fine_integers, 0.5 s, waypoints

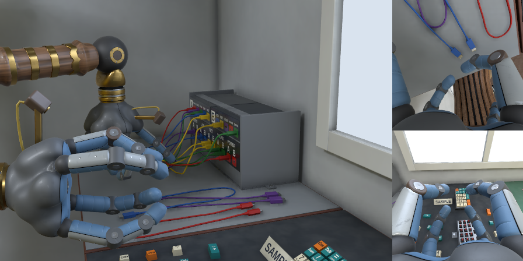R 637 -305 1010, 96 26 -9, 12 -70 -70, 55, tips 0 -37 179, 37 0 179, 0 37 179, -37 0 179. L 491 78 884, -1 0 -100, 60 -80 0, 24, tips 0 22 162, 146 0 157, 0 -21 163, -145 0 158. Base. Camera 728 -830 1209, -5 97 -23, 100 5 -3
63655,-30510,101001,-18590,4964,-15212,5494,0,-3732,17891,3700,19,17872,10,3723,17886,-3692,-4,17911,49094,7803,88387,29804,9903,-90,2377,0,2216,16242,14580,7,15746,-1,-2121,16256,-14543,20,15816,0,0,0

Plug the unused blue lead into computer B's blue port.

63657,-30498,100992,-18586,4966,-15213,5503,0,-3737,17890,3708,20,17868,15,3731,17882,-3699,-3,17906,50032,7702,80598,29685,10261,-41,2370,0,2220,16235,14557,7,15742,-1,-2133,16251,-14586,21,15797,-8,-7,-2
